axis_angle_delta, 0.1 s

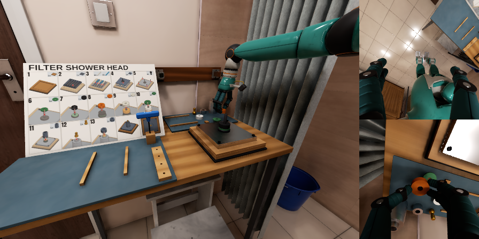R 374 -664 69, 10 -2 -99, 21 98 0, 29, tips 0 -22 145, 12 25 146, -12 23 147. L 342 184 389, 0 -7 -100, 4 -100 7, 126, tips 0 75 145, 12 -74 147, -12 -74 147. Base. Head -52 22. Camera 165 -73 251, 58 -73 -37, -78 -62 0

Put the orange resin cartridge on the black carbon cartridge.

right position: -2.2 4.7 2.4; rotation: 0.99 0.13 0.02 0.5; gripper: 1.4; thumb: 0.0 0.8 -0.3; index: 0.0 -0.7 -0.2; middle: 0.0 -0.6 -0.2
left position: 0.0 0.0 0.0
base: 0.0 0.0 0.0
